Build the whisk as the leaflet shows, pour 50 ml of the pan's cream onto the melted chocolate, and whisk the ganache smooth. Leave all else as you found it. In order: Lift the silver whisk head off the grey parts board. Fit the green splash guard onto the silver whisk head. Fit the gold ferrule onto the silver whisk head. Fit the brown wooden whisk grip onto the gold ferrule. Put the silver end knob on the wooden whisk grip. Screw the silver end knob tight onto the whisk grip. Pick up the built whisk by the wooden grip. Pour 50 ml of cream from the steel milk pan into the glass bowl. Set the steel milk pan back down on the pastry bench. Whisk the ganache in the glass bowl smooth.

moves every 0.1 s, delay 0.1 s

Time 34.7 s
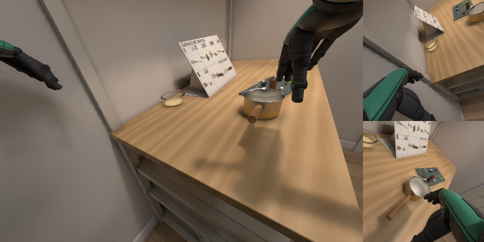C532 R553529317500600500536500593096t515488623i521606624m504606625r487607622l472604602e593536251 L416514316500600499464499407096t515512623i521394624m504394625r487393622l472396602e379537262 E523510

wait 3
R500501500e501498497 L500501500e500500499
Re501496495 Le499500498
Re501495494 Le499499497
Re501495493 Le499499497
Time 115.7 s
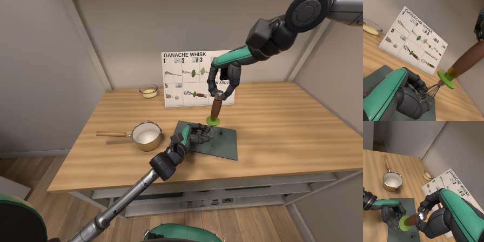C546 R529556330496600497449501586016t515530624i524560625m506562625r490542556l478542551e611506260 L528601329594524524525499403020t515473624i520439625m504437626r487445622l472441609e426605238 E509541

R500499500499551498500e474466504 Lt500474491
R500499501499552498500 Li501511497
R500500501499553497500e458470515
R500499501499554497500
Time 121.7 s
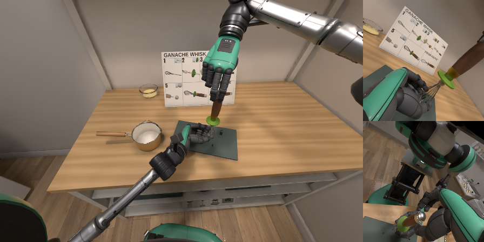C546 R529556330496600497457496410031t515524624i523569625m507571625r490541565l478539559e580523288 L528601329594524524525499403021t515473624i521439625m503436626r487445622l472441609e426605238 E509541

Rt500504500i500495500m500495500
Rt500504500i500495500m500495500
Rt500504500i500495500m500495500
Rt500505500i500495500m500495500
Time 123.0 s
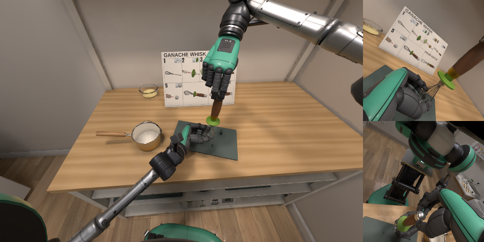C546 R529556330496600497457496410017t515529625i524562625m506562625r490541561l479540555e580523288 L528600328594524524525499403021t514473624i521439625m503436626r487444622l472441609e426605238 E509541

Rm499494498r500500497l500500498
R500499500500507500500
R500500500500521499500r499501497l500501498e519498492
R500500500499536499500
R501500499499546499500t503518495i498490497m500493497l500501498
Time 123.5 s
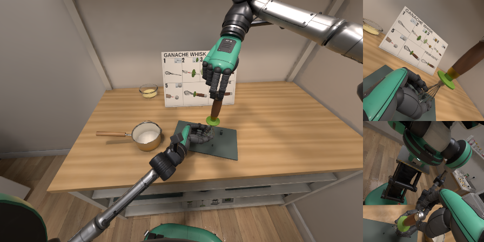C546 R529556331497600498439496421017t514529625i524562625m506562625r490541558l478541553e588523285 L528601328594524524525498403021t514473624i521438625m503436626r487444622l472441609e426605237 E509541

R501500499499552499500t503520494m500492497r500501499e545498474
R500499499499554499500t504521493i498488496m500491496
R500500499498554499500r500501499e539490467
R500499499499554499500r500501499
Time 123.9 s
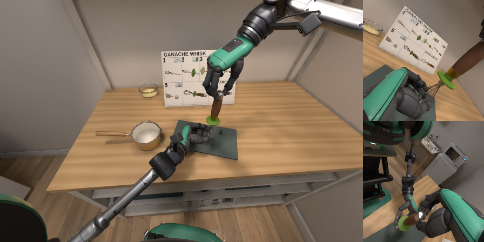C546 R529556330497600497401497485016t515530625i524562625m506561625r490542556l478541551e605520272 L528600328594524524525498403021t514473624i521439625m503436626r487444622l472441609e426605237 E509541

R500500499499554499500
R500501499499553499500e516479473
R500500500500551499500e506468477
R500500500500549499500
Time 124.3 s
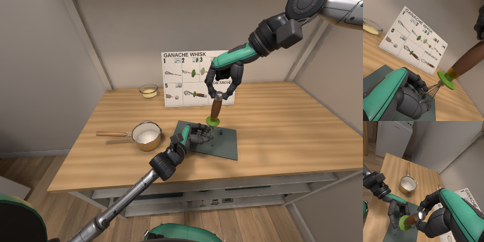C546 R529556330497600497420499560016t515530625i525562625m506561625r490543556l478541551e612511261 L528601328594524524525499403021t514473624i521439625m503436626r487444622l472441609e426605238 E509541

R499499500499548499500e488465492 Lt502475491i499512496
R499500500499549498500
R500500500499550498500
R500500501499552498500e463468511
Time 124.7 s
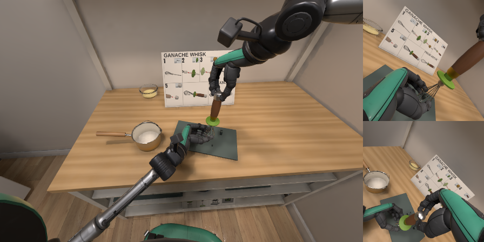C546 R529556330496600497480502598016t515530625i525562625m506561625r490543556l478541551e605498261 L528601329594524524525499403021t514473624i520439625m503436626r487444622l472441609e426605238 E509541

R501500501499554497500
R500499500499554497500e450475518
R500499500498554497500
R500499500498554497500e449490520
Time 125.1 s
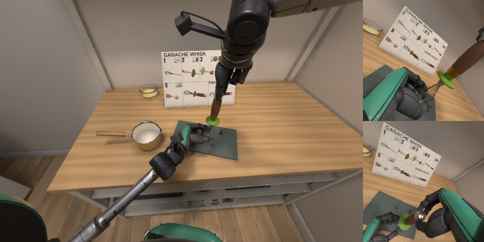C546 R529556330495600498555504583016t515530625i525562625m506561625r490543556l478541551e585487267 L528600329594524524525499403020t514473624i520439625m503436626r487445621l472441609e426605238 E509541

R500500500498554498500
R500499500498554498500
R500500499497553498500e461510518
R500500499497553498500e462509514
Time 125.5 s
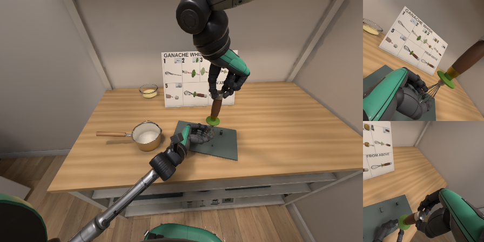C546 R529556331495600498598505517016t515530625i525562625m506561625r490543556l478541551e567489275 L528601329594524524525499403021t515473624i520439625m503436626r487445621l472441609e426605238 E509541

R499499500498553498500
R499498500499547498500
R500500500498539499500
R501500500499523499500
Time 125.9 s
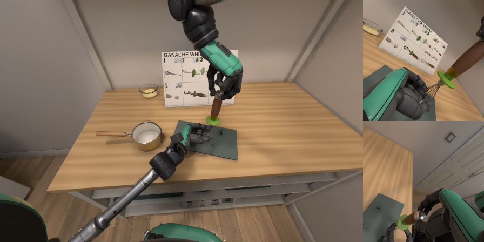C546 R529556330496600498584502446016t515530625i525562625m506561625r490543556l478541551e558495281 L528600328594524524525499403021t515473624i520439625m503436626r487445621l472441609e426605238 E509541

R501499500500508500500
R500499499500501500500t504519494m500494498
Rt503515496i497490497m500496499
Rt503512497i498492498
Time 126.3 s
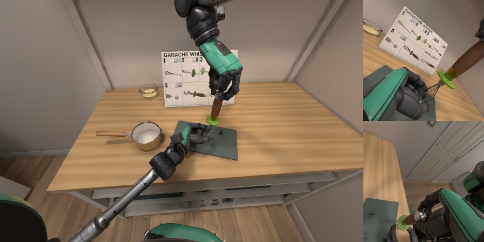C546 R529556331496600498576501435017t516530625i524562625m507561625r490543556l478541551e558496282 L528600328594524524525499403021t515473624i520439625m503436626r487445621l472441609e426605238 E509541

R500500500500498500500t501505499i499497499m500498499
R500500500500496500500t499500500i501500500m500500499
R500500500500495501500t499499500i501501500m500501500
R500499499500493501500t500499500i500502500m500502500
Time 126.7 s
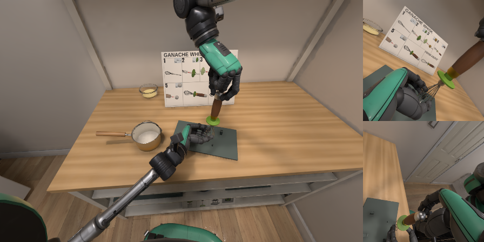C546 R529556331497600498579501438019t516528625i524563626m507562625r490543556l478541551e558496281 L528601328594524524525499403021t515473624i520439625m503436626r487445621l472441609e426605238 E509541

R500499499501490500500t500498500i500502500m500503500
R500500500501485500500t500496500i500505500m500505500r500500501l500500501
R500500500501477501500t500492499i500509499m500509500r500498504
R500500499501469501500t500494499r500499503l501498505
